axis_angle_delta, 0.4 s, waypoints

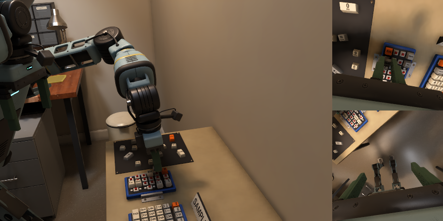R 351 -101 282, 0 0 -100, 0 -100 0, 110. L 586 69 49, 8 4 -100, 39 -92 0, 17. Base. Camera 801 -652 546, -22 89 -40, 98 21 -6

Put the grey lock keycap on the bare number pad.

right position: 0.0 0.0 0.0
left position: 0.0 0.1 -0.9; rotation: -0.41 -0.78 0.47 0.2; gripper: 1.4
base: 0.0 0.0 0.0
